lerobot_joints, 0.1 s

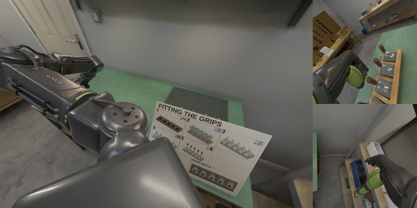R joints 123 40 -81 88 -93 97 -132, 505 -190 505, 0 0 -100, 100 0 0, 96, tips 15 -12 123, 21 106 124, 4 106 125, -13 107 122, -28 104 102. L joints 71 135 -103 89 66 -93 133, -142 717 176, -17 7 -98, 98 -9 -18, 0, tips 21 -44 80, 17 -48 125, 6 -43 74, -10 -40 67, -22 -38 60. Torso joints 446. Base. Head 66 46. Camera 53 75 616, 28 63 -72, 91 -41 0
{"right_j1.pos": 123.3, "right_j2.pos": 39.9, "right_j3.pos": -80.8, "right_j4.pos": 87.9, "right_j5.pos": -93.1, "right_j6.pos": 96.7, "right_j7.pos": -132.4, "right_grip.pos": 100, "right_thumb_x.pos": 14.9, "right_thumb_y.pos": -12.0, "right_thumb_z.pos": 123.1, "right_index_x.pos": 21.1, "right_index_y.pos": 105.7, "right_index_z.pos": 124.2, "right_middle_x.pos": 3.9, "right_middle_y.pos": 106.3, "right_middle_z.pos": 125.3, "right_ring_x.pos": -12.5, "right_ring_y.pos": 106.7, "right_ring_z.pos": 121.6, "right_little_x.pos": -28.1, "right_little_y.pos": 104.4, "right_little_z.pos": 102.2, "left_j1.pos": 70.7, "left_j2.pos": 134.8, "left_j3.pos": -102.6, "left_j4.pos": 88.5, "left_j5.pos": 66.2, "left_j6.pos": -92.7, "left_j7.pos": 132.5, "left_grip.pos": 0, "left_thumb_x.pos": 20.9, "left_thumb_y.pos": -44.3, "left_thumb_z.pos": 80.4, "left_index_x.pos": 17.1, "left_index_y.pos": -48.1, "left_index_z.pos": 124.6, "left_middle_x.pos": 6.1, "left_middle_y.pos": -43.4, "left_middle_z.pos": 74.5, "left_ring_x.pos": -9.9, "left_ring_y.pos": -39.9, "left_ring_z.pos": 66.5, "left_little_x.pos": -22.2, "left_little_y.pos": -38.4, "left_little_z.pos": 59.6, "t1.pos": 445.7, "forward.pos": 0.0, "left.pos": 0.0, "turn_left.pos": 0.0, "pan.pos": 66.0, "tilt.pos": 46.0}

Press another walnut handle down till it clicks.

{"right_j1.pos": 123.2, "right_j2.pos": 39.9, "right_j3.pos": -80.8, "right_j4.pos": 87.9, "right_j5.pos": -93.1, "right_j6.pos": 96.7, "right_j7.pos": -132.4, "right_grip.pos": 100, "right_thumb_x.pos": 14.9, "right_thumb_y.pos": -12.0, "right_thumb_z.pos": 123.1, "right_index_x.pos": 21.1, "right_index_y.pos": 105.6, "right_index_z.pos": 124.3, "right_middle_x.pos": 3.9, "right_middle_y.pos": 106.3, "right_middle_z.pos": 125.3, "right_ring_x.pos": -12.6, "right_ring_y.pos": 106.7, "right_ring_z.pos": 121.6, "right_little_x.pos": -28.2, "right_little_y.pos": 104.3, "right_little_z.pos": 102.2, "left_j1.pos": 72.5, "left_j2.pos": 134.4, "left_j3.pos": -103.2, "left_j4.pos": 79.2, "left_j5.pos": 67.7, "left_j6.pos": -88.1, "left_j7.pos": 124.1, "left_grip.pos": 0, "left_thumb_x.pos": 20.9, "left_thumb_y.pos": -44.4, "left_thumb_z.pos": 80.5, "left_index_x.pos": 17.1, "left_index_y.pos": -48.8, "left_index_z.pos": 125.2, "left_middle_x.pos": 6.1, "left_middle_y.pos": -43.4, "left_middle_z.pos": 74.7, "left_ring_x.pos": -10.0, "left_ring_y.pos": -39.9, "left_ring_z.pos": 66.4, "left_little_x.pos": -22.2, "left_little_y.pos": -38.4, "left_little_z.pos": 59.5, "t1.pos": 445.7, "forward.pos": 0.1, "left.pos": 0.0, "turn_left.pos": 0.0, "pan.pos": 65.9, "tilt.pos": 46.0}
